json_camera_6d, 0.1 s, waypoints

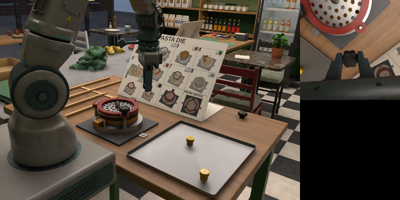R -9 -49 962, -3 93 36, -21 -36 91, 28. Base. Camera 437, 3 -93 -36
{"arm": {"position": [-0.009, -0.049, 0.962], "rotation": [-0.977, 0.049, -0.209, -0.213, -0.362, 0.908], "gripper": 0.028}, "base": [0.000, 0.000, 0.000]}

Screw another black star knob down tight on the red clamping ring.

{"arm": {"position": [-0.063, -0.057, 0.977], "rotation": [-0.733, 0.223, -0.642, -0.679, -0.294, 0.673], "gripper": 0.018}, "base": [0.000, 0.000, 0.000]}
